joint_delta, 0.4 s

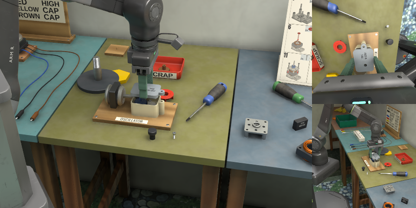R joints 68 31 88 0 62 -117, 174 -461 91, 0 0 -100, -75 66 0, 57. Torso joints 355. Base. Camera -702 -4 700, 73 -40 -56, -49 -87 -1

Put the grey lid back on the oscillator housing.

R499508507500485501496 B500500500
